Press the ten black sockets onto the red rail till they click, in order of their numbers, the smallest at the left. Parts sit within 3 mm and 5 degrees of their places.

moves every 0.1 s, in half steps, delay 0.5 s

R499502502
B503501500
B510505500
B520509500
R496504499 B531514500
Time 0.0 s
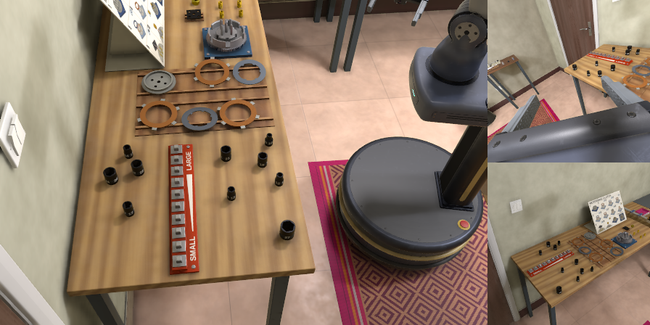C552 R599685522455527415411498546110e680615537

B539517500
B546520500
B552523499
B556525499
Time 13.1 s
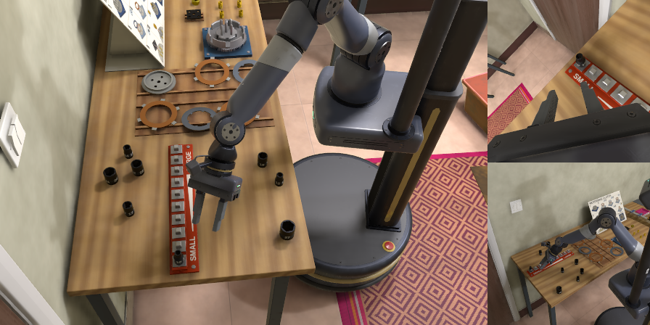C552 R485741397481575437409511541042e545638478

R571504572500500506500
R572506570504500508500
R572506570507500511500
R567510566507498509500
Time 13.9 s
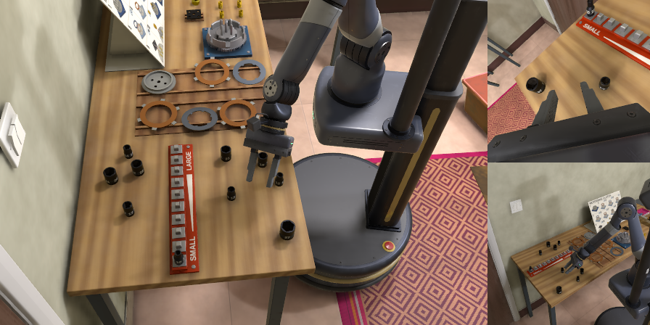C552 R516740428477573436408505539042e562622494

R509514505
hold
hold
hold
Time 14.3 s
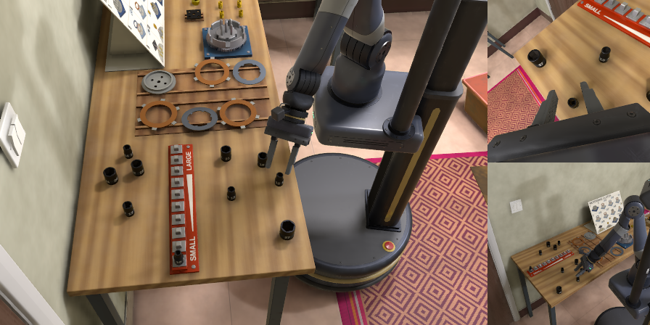C552 R525744437476577440407501537042e566621496

hold
R504504500
R504506500
R504506500
hold
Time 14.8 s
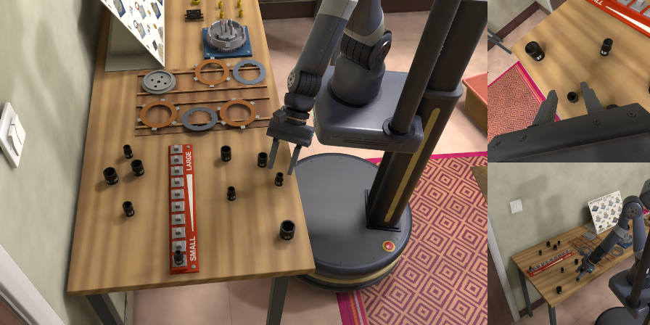C552 R526746438477578441407500537042e565621496

hold
R503518499499498502500
R503534499499496502500
R503534499500496500500
R504526500500498500460
R506516500500500500460
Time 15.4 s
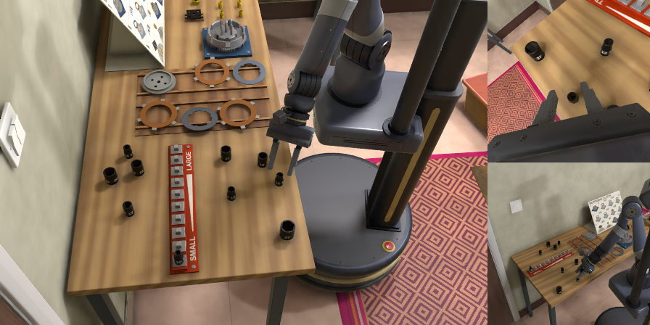C552 R526746438477578441407500537042e565621495

R506508500500500500460
R504504501500500500467
hold
hold
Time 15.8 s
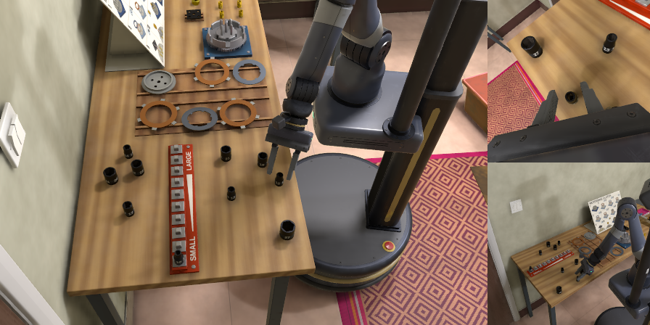C552 R526752437478577441406500535042e559625490

hold
hold
hold
R504488500
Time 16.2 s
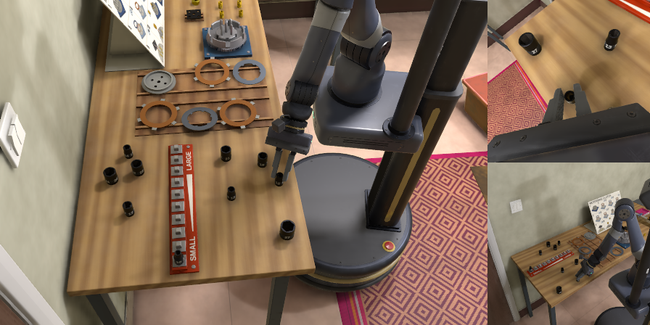C552 R526753437478578441406500535017e559625489

R503472499499498502500
R494466493499496502500
R486470486500496500500
R478474479500494500500
R469478474497492501500
R459482466497490501500
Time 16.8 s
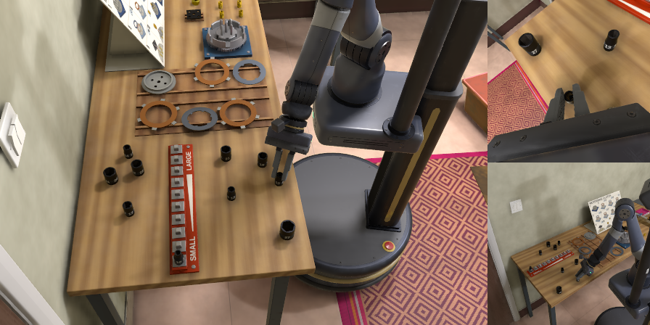C552 R526751437478578441406500534017e562623492

R452486458500488500500
R440488450502484501500
R431492444500482500500
R427494443500480500500
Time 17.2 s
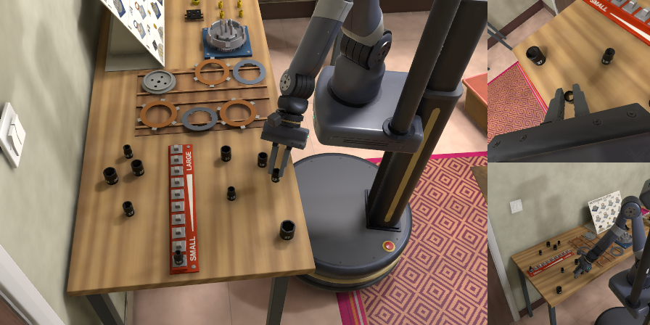C552 R521744433481577440405500530017e563622495

R428496441499480502500
R427498438499480502500
R428498441499482502500
R426498440499482502500
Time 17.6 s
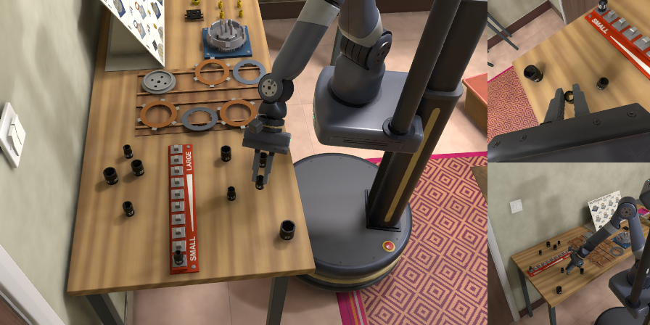C552 R509741423488577438402500520017e555626491

R425498438500480500500
R425498438500480500500
R430498442497482501500
R440498450497486501500
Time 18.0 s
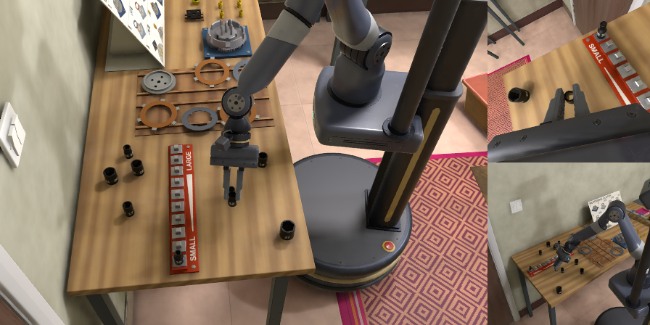C552 R492740409497577437400500504017e543636484

R454502464497488501500
R470508476499492502500
R485512488499496502500
R498508495
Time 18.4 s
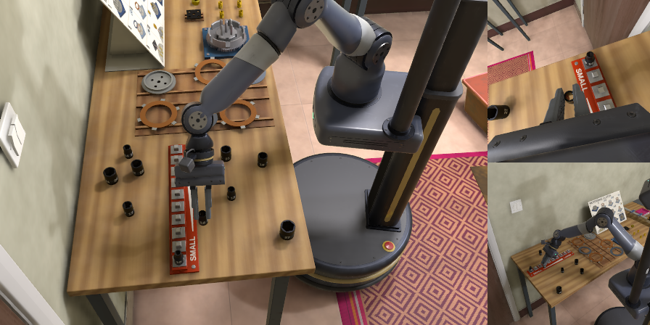C552 R475740396507578437401501489017e531652476

hold
hold
R503500503
hold
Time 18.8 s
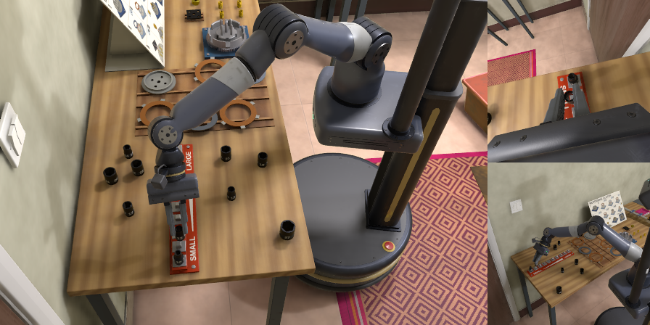C552 R465742388512578438402500481017e525663472

hold
R503498503
hold
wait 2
R504506501
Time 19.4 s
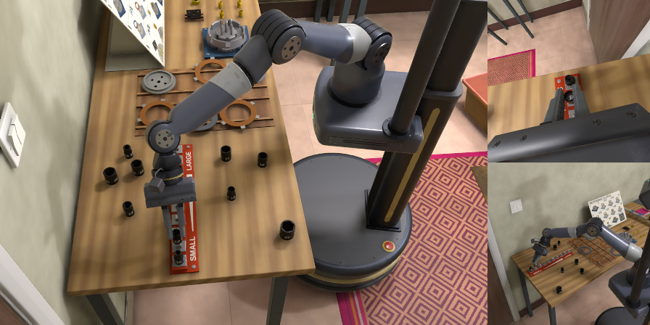C552 R465743388512577438402500481017e524664472

R504512501
R504518501500502500500
R506522502
R506528502501500498500
R506530502503500499500
R507536505505500498500
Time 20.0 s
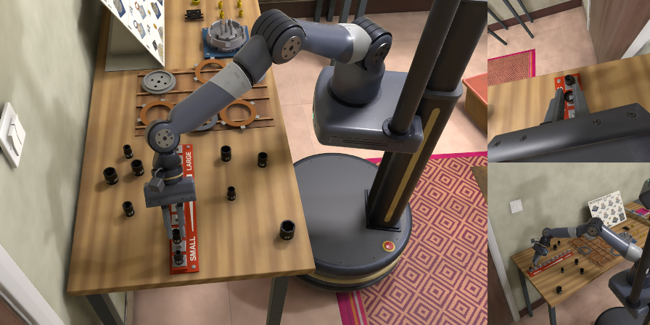C552 R465744388512577438402500481017e524664471

R509540505
R509538505505498498500
hold
hold
